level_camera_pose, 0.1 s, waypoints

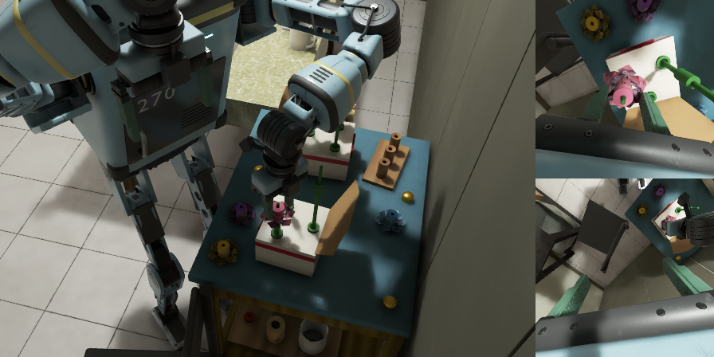R -133 496 570, 0 100 0, 77 0 64, 110. L 35 867 701, 0 100 -1, 78 1 63, 47. Base. Camera 1055, 1 74 67, 100 -1 0
R467624393500600500577500564110 L509717425500600499578501563047 B500500500

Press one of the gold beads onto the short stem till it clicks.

L509712425499600500578501563047
